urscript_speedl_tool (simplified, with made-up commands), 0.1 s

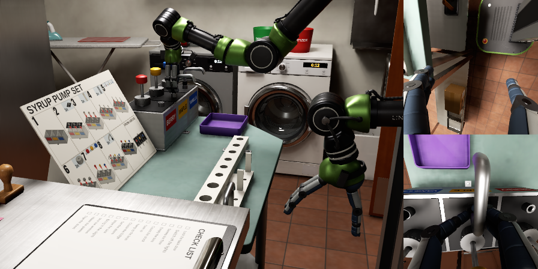R -101 375 1505, 0 100 -9, -19 -9 -98, 3, tips 0 -10 142, 12 10 145, -12 11 145. L 256 494 818, -25 97 6, 93 26 -26, 126, tips 0 75 145, 12 -74 147, -12 -74 147. Base. Camera 1340, 0 34 94, 100 1 0

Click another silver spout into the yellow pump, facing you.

right: speedl(in_tool([0.002, 0.002, -0.033, 0.00, 0.00, 0.00]), a=5)
right: rq_move(255)
right: set_thumb([0.000, 0.000, 0.000])
right: set_index([0.000, 0.000, 0.000])
right: set_middle([0.000, 0.000, 0.000])
left: speedl(in_tool([0.000, 0.000, 0.000, 0.00, 0.00, 0.00]), a=5)
left: rq_move(0)
left: set_thumb([0.000, 0.000, 0.000])
left: set_index([0.000, 0.000, 0.000])
left: set_middle([0.000, 0.000, 0.000])
set_base([0.000, 0.000, 0.00])
